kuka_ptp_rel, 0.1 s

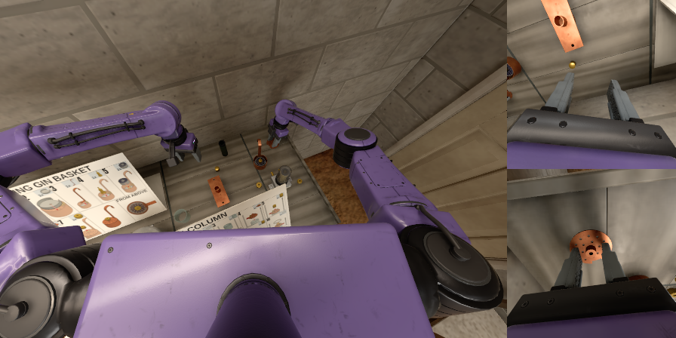R joints 68 12 80 39 -59 -76 -70, 597 -122 17, -8 18 -98, -91 -42 0, 34. L joints 102 61 65 122 -66 -89 80, 420 220 202, 0 0 -100, 12 99 0, 54. Torso joints 823. Base. Head -2 66. Camera 110 -2 756, 41 -2 -91, -4 -100 0

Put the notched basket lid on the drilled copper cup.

R: PTP_REL {A1 -0.01, A2 -0.05, A3 -0.01, A4 -0.07, A5 0.02, A6 -0.02, A7 -0.02}
L: GRIP(54.1)
